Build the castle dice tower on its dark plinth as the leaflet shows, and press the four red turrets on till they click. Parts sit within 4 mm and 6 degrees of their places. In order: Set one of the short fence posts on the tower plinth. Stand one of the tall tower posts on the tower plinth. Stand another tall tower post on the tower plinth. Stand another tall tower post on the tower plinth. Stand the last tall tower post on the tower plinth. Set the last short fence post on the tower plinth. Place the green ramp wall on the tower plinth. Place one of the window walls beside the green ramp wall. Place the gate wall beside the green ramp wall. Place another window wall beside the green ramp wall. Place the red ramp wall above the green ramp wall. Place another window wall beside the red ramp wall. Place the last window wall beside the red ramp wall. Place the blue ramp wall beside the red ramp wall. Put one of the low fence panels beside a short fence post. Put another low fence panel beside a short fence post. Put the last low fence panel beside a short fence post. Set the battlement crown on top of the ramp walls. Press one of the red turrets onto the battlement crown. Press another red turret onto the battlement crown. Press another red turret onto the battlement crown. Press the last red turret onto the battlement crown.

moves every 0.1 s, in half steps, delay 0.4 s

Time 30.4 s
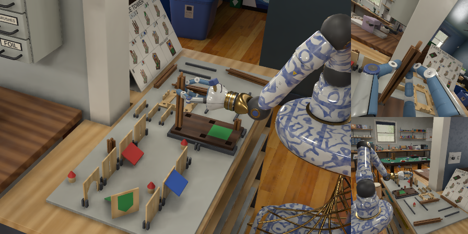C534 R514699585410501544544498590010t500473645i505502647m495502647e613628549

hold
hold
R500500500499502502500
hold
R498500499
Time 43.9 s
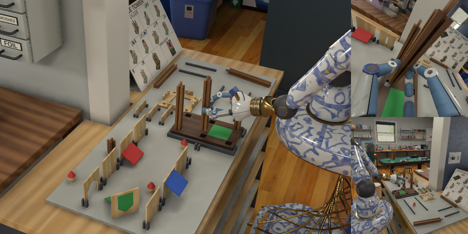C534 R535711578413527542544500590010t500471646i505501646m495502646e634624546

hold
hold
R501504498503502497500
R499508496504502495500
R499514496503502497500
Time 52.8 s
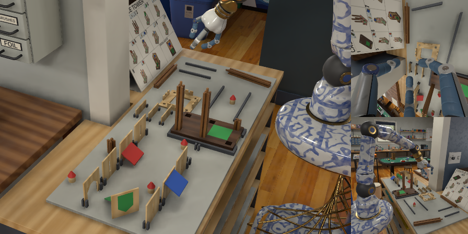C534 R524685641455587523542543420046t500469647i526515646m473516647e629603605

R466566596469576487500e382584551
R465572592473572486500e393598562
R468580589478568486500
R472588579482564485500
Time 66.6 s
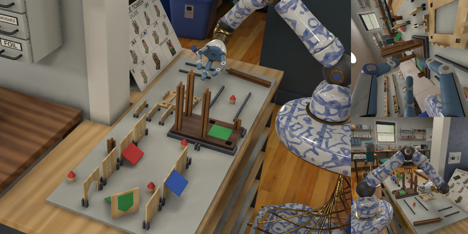C534 R536711636468539414575566502048t500468647i528516647m473516647e587632636

R552520569546512455500
R553524572547514457500
R556526575548516460500
R557530578549516464500
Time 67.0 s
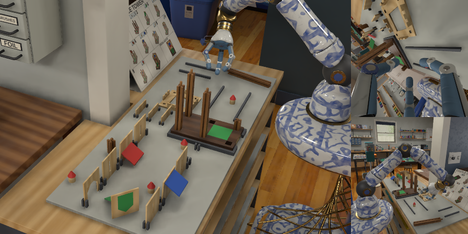C534 R548715652486570430594532513050t500467647i529516647m471516647e587629631

R557536578548514468500
R550540567539512474500e469526480
R538542550529508483500e469530487
R523532531519504490500e480522491
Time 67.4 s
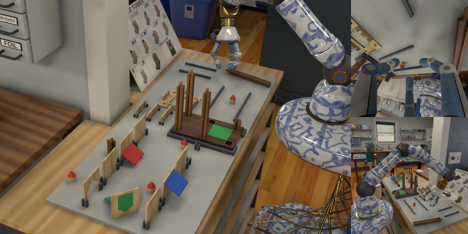C534 R560721668505590457600498508050t500467647i529517647m471516647e585629626

R508516513510502495500
hold
hold
hold
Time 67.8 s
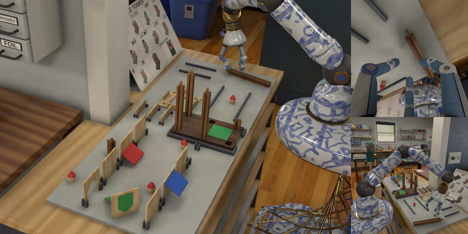C534 R571729682519596482598480495050t500467647i529517647m471516647e580633623

Rt500507503i506503500m506497502
hold
Rt500507503i505503500
Rt500511500m506497501
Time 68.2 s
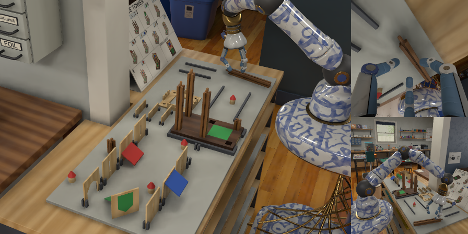C534 R573731684521597486597478494050t500467647i529517647m471516647e579635622

Rt500513498m506496501
Rt500514497m506496500
Rt500511497m508495499
Rm509495498
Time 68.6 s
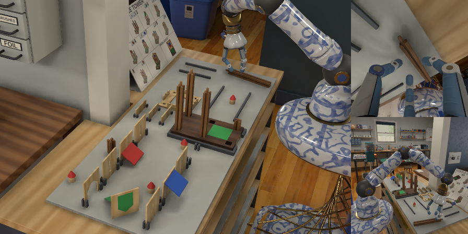C534 R573731684521597486597478494046t500474650i534519647m476514649e579635622

Rm509495498
Rm508496498
hold
hold
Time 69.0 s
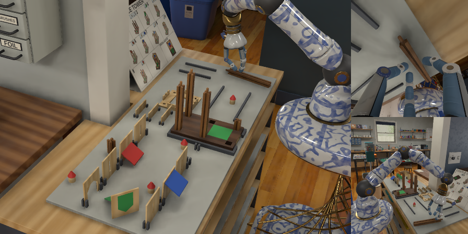C534 R573731684521597486597478494030t500490647i534520647m484509649e579635622

R501518498498500499500
R501536496498498499500
R501542496
R501534498
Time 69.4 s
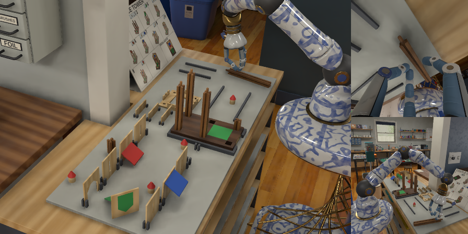C534 R573731684521597486597478494022t500492647i534520647m492505647e579635622

R500520500
hold
hold
R501500503t500502500i498499500m503498499
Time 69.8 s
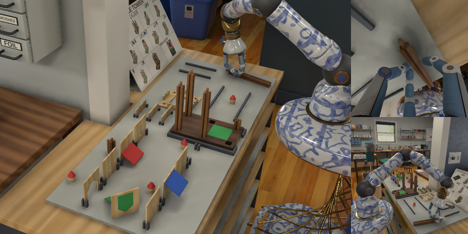C534 R573738683522596485597477495022t500492647i534520647m493505647e577637623

R502500505t500504500i496497500m504497499
hold
Ri496498500
Ri495498500m503497499
Ri495498500
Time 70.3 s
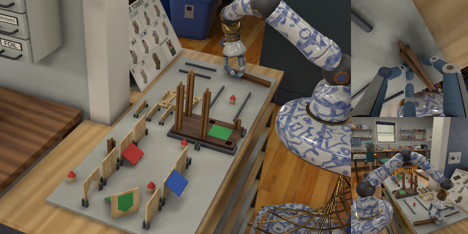C534 R573739684522596485597477495021t500492646i534520647m493505647e576639624

Ri496498500
Ri496497500
Rt500505497i495497498m507495495
R500498500t500513493i485491494m517489488
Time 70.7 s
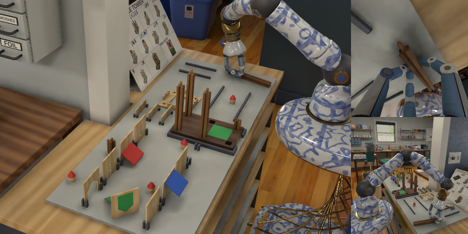C534 R573739684522597485597477495016t500494647i529517647m494505648e576639624

R500488500t500520487i476486487m526484479
R500474500t500522486i474485486m528483477
R501460498
R503454499
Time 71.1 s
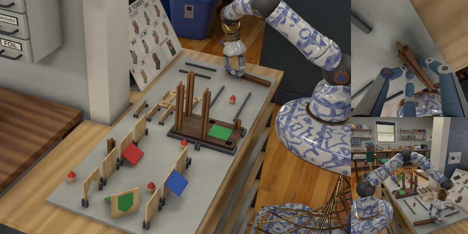C534 R573739684522596485597477495013t500494647i526515647m494504648e576639624

R500466500t500520487
hold
hold
R502500501
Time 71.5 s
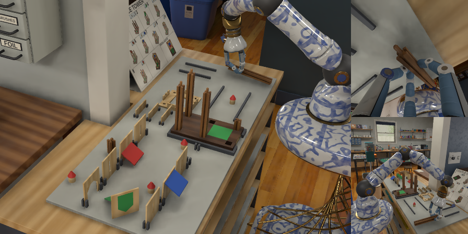C534 R573733684521597485597478495010t500496646i525513645m495505647e578636623

hold
hold
hold
hold
hold
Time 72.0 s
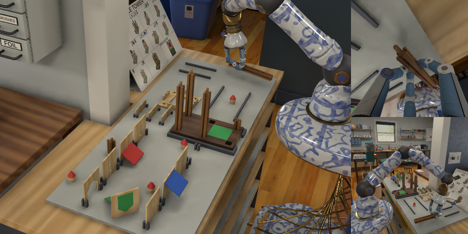C534 R573730684522597485597477495010t500496646i525513645m495505647e579634622

R494490476493492502500
R486478450485484507500
R478464426476474515500
R472458413469464523500
R472456407461458531500
R472456407459454536500
R472458411460452541500
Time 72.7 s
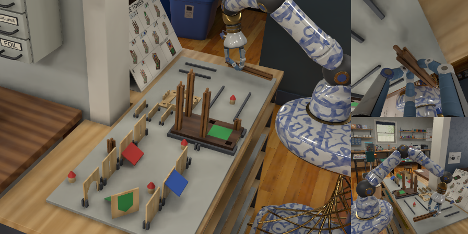C534 R572728679520596481598479501010t500496646i525513645m495505647e581632621

R473462414460452545500
R474464418464456549500
R476464419464458553500
R476464419467460556500
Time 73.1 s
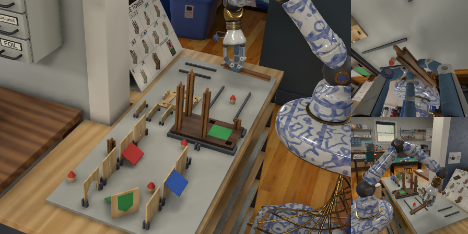C534 R565719660509592462595504532010t500496646i525513645m495505647e590622619

R476466419470462559500
R473466416471466562500e517488500
R472468413475468565500
R471468409476472566500
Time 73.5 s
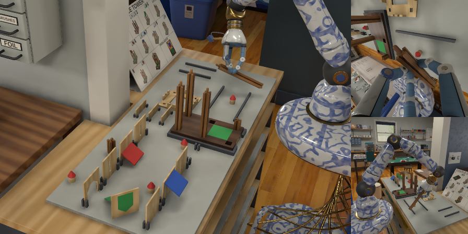C534 R559711641495580440572545554010t500496646i525513645m495505647e598617621

R472466407478476567500
R469468402482480563500
R469474402485486559500
R473486416488492545500
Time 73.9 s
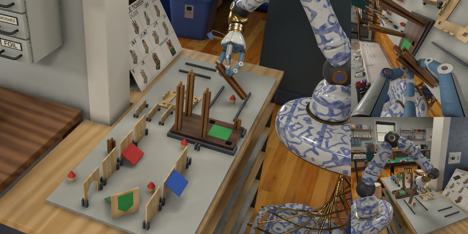C534 R553704623481561423529578555010t500496646i525513645m496505647e603614621

R480498438491494531500
R489504466496498518500
hold
hold
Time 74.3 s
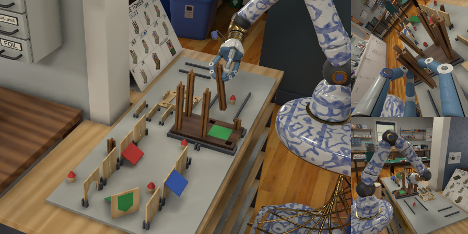C534 R547697603470540413484587546010t500496646i525513645m496505647e605612619

hold
hold
hold
hold
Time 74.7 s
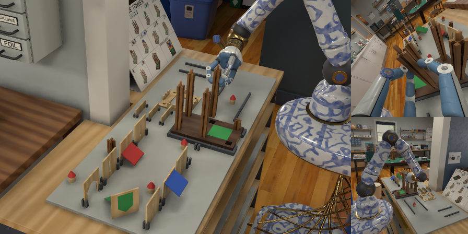C534 R544697594467533411470585543010t500496646i525513645m495505647e604612618

R498504499494500500500
R498510499492500499500
R500520500494500498500
R503522499
R501516498
hold
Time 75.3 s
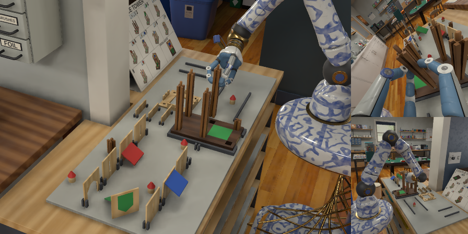C534 R544697594467531411470586541010t500496646i525513645m495505647e603613618

hold
R502498501
hold
hold
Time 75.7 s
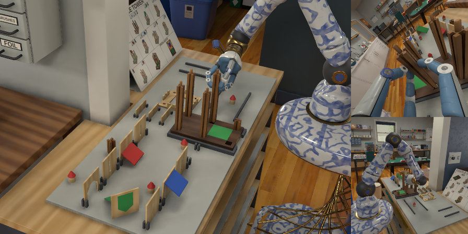C534 R544701594467529410471587539010t500496646i525513645m495505647e600615620

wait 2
R499500502499500502500
R499504502
R500506500
R500508500
R500510500
R500512500
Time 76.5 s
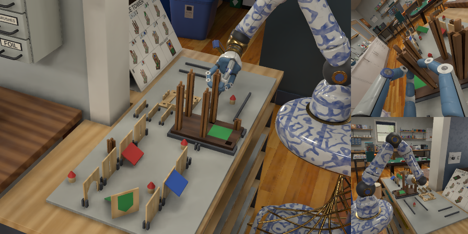C534 R544701594467529410470587539010t500496646i525513645m495505647e600615620

R500510500
hold
hold
hold
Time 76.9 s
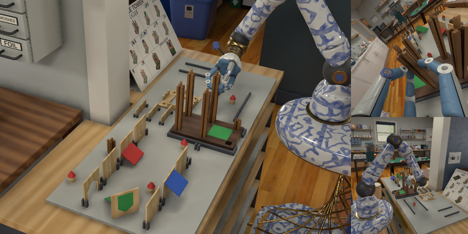C534 R544703594467529410470587539010t500496646i525513645m495505647e598616621

R502510501
R502518501
R500514500
hold
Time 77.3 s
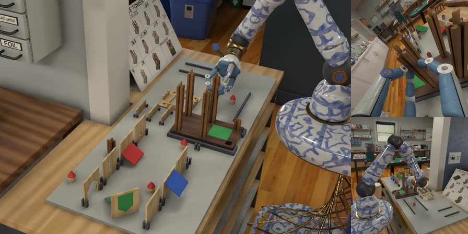C534 R544704594467529410470587539010t500496646i525513645m495505647e597617621

hold
Rt500516489i477488489m523485481
R501500503t500497497i488495496m504496493
Rt500478501i501502500m482508499
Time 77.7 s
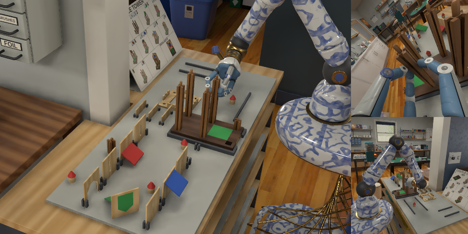C534 R544706594467528410470587539010t500496646i525513645m496505647e596618622

Rt500473501i506505501m478512499
R500498500t500477501i508507501m474516501
Rt500484500i507505501m483510501
Rt500493500i503502501m492505501
hold
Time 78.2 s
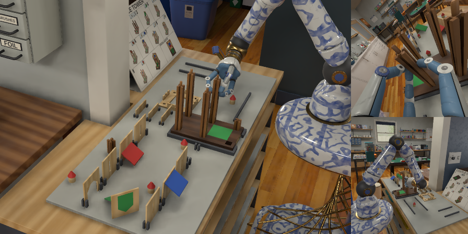C534 R544706595467529410470587539022t500484646i525513645m489506645e596619622

Ri499500500
Rm500499500
hold
hold
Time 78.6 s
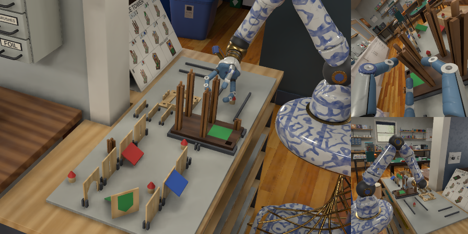C534 R544706595467529410470587539057t500464646i532518647m469518646e596618622

hold
hold
hold
hold
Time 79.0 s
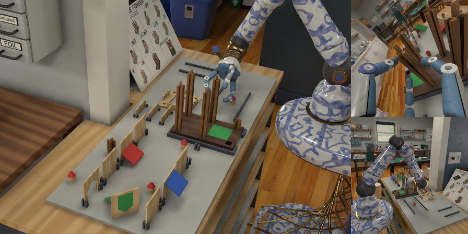C534 R544706595467529410470587539057t500464647i531518647m468518647e596618622

hold
hold
hold
hold
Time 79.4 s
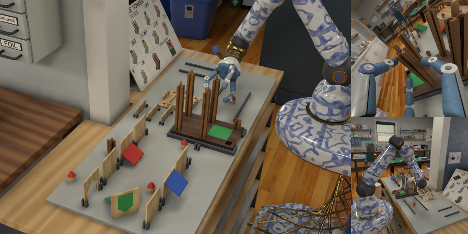C534 R544706595467529410470587539057t500464647i531518647m468518647e596618622

hold
hold
hold
hold
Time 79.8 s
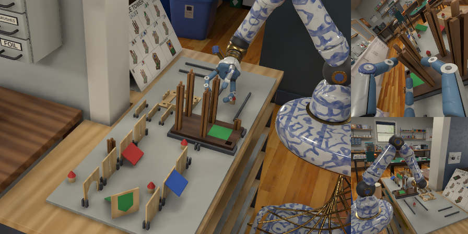C534 R544706595467529410470587539057t500464647i531518647m468518647e596618622

hold
R507494522e502498501
R521486542
R547484547
R572488536
R590496515
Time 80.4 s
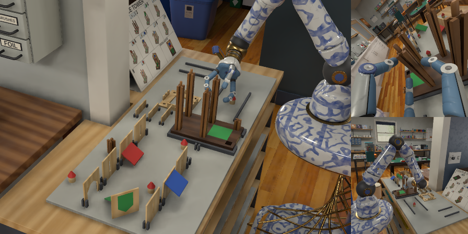C534 R544706595467529410470587539057t500464647i531518647m468518647e596618622

R596502494
R583504483
R563504484
R533502491
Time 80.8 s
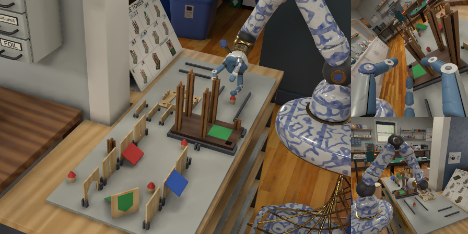C534 R553704603466529410470587539057t500464647i531518647m468518647e600616624

R512502496
hold
R500500500
hold
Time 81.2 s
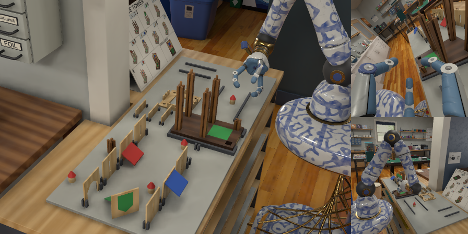C534 R570704601466528410470587539057t500464647i531518647m468518647e607613625

B500503500
B499508500
B499515500
B499520499
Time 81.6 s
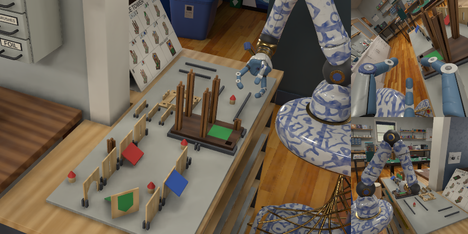C534 R572704600467528410470587539057t500464647i531518647m468518647e607613625

B499526499
B498531499
B498536499
B498540499
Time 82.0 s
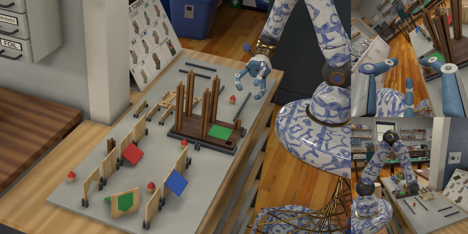C534 R570704596467528410470587539057t500464647i531518647m468518647e606613622

B498544499
B497548499
B497551499
B497553499
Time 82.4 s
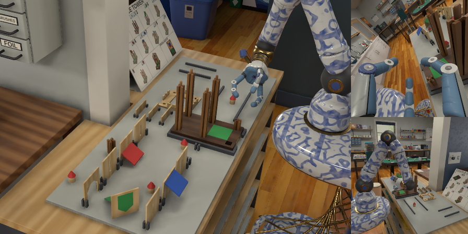C534 R566704584466528410470587539057t500464647i531518647m468518647e602613610

B497554499
B497555499
B497555498
B497555498
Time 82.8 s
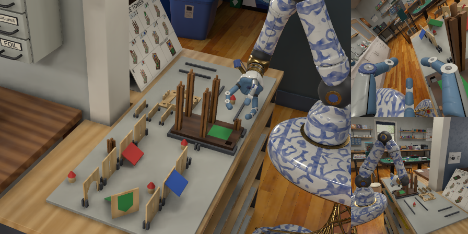C534 R558704565466528410470587539057t500464647i531518647m468518647e595613592

B497553499
B497551499
B497549499
B498546499
